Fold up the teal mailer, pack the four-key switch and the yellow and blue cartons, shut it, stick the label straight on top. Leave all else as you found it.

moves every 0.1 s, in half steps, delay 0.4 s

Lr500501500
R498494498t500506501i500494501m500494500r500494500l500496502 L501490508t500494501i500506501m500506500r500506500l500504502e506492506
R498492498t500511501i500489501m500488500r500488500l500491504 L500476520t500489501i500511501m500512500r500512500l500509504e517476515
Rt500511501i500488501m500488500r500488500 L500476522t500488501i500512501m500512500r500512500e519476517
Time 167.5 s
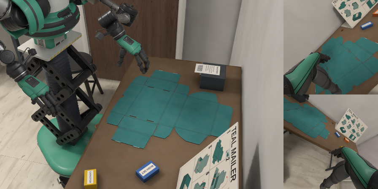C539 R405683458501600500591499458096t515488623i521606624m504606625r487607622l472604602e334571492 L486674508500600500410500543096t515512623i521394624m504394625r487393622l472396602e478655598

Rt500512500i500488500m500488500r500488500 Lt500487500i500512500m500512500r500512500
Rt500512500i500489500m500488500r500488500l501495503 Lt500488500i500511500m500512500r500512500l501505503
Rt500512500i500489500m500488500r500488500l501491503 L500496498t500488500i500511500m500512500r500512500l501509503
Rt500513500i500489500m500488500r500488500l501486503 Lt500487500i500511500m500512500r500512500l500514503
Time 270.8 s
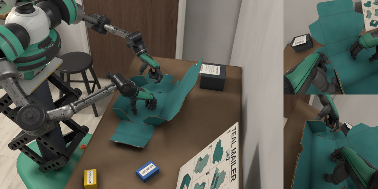C539 R495711485501600501577499564051t515514624i521581626m504580625r488580622l472582609e405673428 L506706528486588455405500530032t520485608i516421609m506457574r490460566l478461560e440677625

Rm500503501 L589510483
Rt501506500i501500500 L563512459
L526508448
L484500451
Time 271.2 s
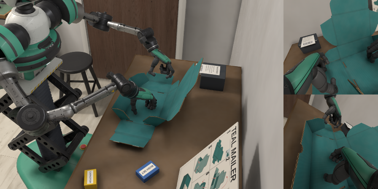C539 R496711485501600500577499564051t515514624i521580625m504579625r488580622l472582609e405673428 L524707535486588455405500530032t516485608i516421609m506457574r490460566l478461560e447677619

L451494460
Rt500509499 L430494471i500505501
Rt500507500i500502501m500503501 L422502474i501508501
Rt500509499i500499500m501500500 L423508468i501507502
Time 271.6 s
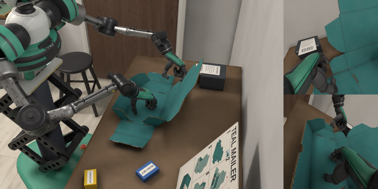C539 R496711484501600500577499564052t515512625i521579625m504579625r488580622l472582609e405673428 L534708529486588455404500529033t516485608i515418608m506457574r490460566l478461560e452678611

Rt500512499i500497500m501498500 L434512455i500504502
Rt501513499i500496500 L452512444i500501502
Ri500497500m500498500 L473504442t499502501
Rt500512499 L496506444t498505502i500499501
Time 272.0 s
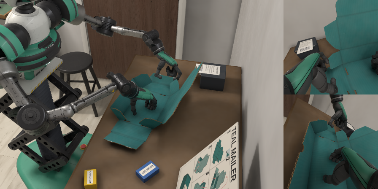C539 R496711484501600500577499563053t515510624i521577625m504578625r488580622l472582609e405673428 L522705526489588454404502528031t516485608i516421607m506457574r490460566l478461560e447680616

Rt500511500i500498500 L506502469t499504501i500499500
Rt501508500i501499500m500500501 L497502512i500498500
Rt500506500i501500500m500501500 L499502544i500498500e487484541
Rt500505500 L516502553t500500499i500498500
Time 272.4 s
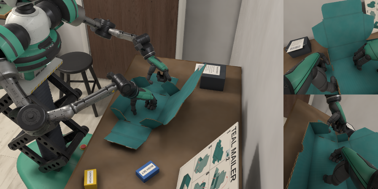C539 R496711484501600501577499564051t515511624i520577625m504577625r488580622l472582609e405673428 L513706515486588455405500530029t516484608i516424610m506457574r490460566l478461560e448683610

Rt500504500i500501500 L534500556502504500500t500499500
L547496561506508496500t500499500i500500499
Rt500505500 L551490566509514491500t499502503i499498503
L547486569511522491500
